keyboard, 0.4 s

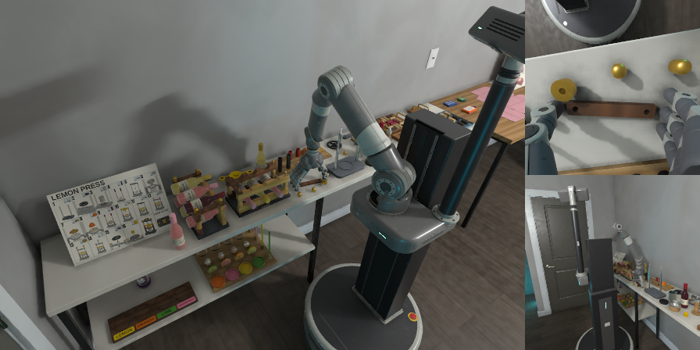R 226 1085 1329, 0 100 0, -95 -1 -31, 147, tips 0 -86 176, 30 84 178, 0 84 178, -30 84 178. Base. Camera 1906, -1 62 79, 100 1 0

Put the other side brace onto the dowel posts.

> r2 x29 thumb 0 10 2 index 0 -6 1 middle 0 -6 1 ring 0 -6 1
